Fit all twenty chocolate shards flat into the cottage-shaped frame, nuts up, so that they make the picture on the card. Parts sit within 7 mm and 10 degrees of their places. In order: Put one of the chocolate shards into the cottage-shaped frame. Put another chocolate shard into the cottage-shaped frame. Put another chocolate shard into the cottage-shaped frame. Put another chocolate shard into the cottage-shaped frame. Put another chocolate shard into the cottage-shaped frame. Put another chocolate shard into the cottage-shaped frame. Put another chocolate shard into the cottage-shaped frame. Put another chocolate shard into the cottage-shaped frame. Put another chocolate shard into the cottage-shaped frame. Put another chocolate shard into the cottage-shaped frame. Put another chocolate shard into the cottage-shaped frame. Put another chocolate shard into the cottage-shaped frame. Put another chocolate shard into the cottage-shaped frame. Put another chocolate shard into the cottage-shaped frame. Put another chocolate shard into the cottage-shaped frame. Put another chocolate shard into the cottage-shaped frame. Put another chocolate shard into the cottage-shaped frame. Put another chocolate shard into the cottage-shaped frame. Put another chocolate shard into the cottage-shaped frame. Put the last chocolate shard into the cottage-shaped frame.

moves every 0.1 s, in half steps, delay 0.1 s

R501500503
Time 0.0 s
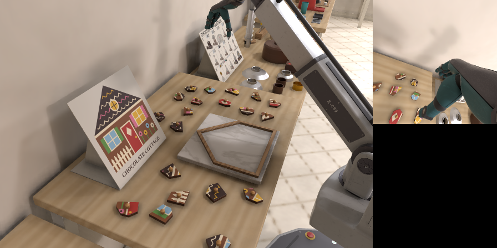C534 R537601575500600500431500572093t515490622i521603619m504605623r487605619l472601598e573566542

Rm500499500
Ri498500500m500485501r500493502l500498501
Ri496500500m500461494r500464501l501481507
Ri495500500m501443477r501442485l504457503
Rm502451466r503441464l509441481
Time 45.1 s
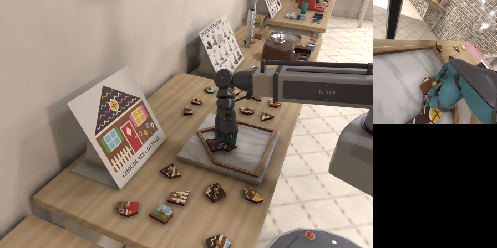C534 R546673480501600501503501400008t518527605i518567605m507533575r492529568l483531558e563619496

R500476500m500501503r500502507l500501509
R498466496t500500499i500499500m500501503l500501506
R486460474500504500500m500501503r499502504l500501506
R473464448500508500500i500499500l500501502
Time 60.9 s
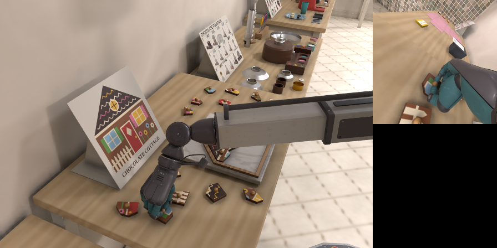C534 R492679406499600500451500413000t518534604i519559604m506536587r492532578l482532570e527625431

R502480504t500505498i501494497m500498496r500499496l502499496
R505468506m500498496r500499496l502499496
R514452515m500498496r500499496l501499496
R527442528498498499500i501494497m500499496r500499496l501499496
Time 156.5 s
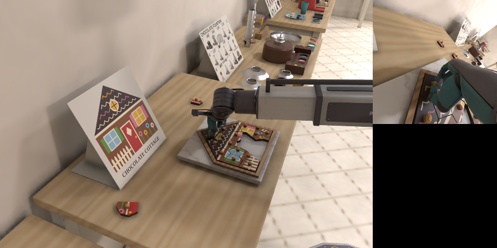C534 R531673496500600500499500600000t518536604i519558604m507532570r492528565l483531557e560619462

hold
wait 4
R499502502t500502499i500497499
Rt499500500i500500499r500500501
R501502503t500499500i500501500r500499500
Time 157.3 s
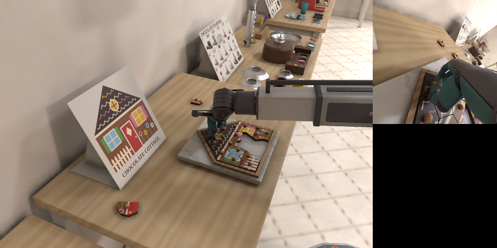C534 R531674495500600500499500600000t518536604i519559604m507532570r492528565l483531557e560620462

R501502503r500500499
Rt500499500r500500499
Rt500498500i500501500
R501498503t500494500i499505501m500500501r500500501
R501496503t499490501i498510502m500501508r500500503l499501504
R501492503t500493501i498509501m500502509r499502507l499500506
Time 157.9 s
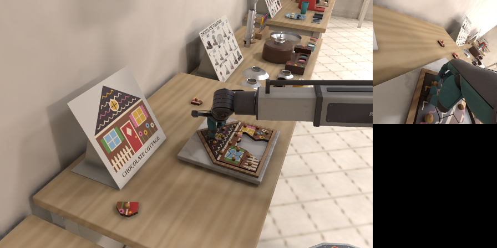C534 R531674496500600500499500600000t518532604i519561604m507532570r493528565l483531557e560620462

R501486503t500498499i499504500m500502509r499502507l500500509
R499476504t500501499m500503509r499502508l500501507
R498468513i500499500r500501503
R496470541500504500500m500501503r500501503l500501502
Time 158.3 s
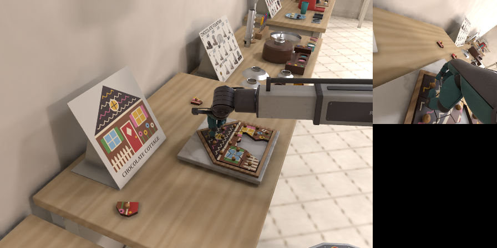C534 R531671496500600500499500600011t518526604i517569605m507534582r492530574l482531566e560617462

R490476571500506500500m499501502r500501502l500501502
R485486601500508500500m499501502l500500504
R483494617500510500500l500500503
R482500626500512500500
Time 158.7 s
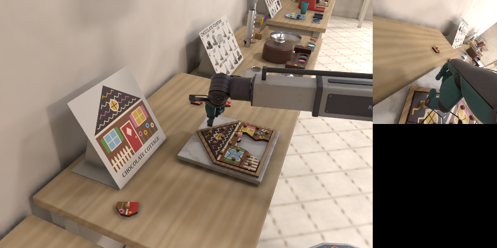C534 R530666509500600500503500600011t517527604i517569605m506536586r492531577l482532569e556613473

R483500629500512500500
R483500629502512501500
R483500629503510499500
R484502627503510499500
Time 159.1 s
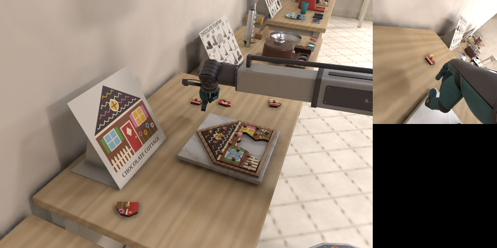C534 R526666535500600499511501599011t517527604i517569605m506536586r492531578l482532570e549613496

R483508621502510501500
R486518602502510501500
R491528581502508501500
R495532550
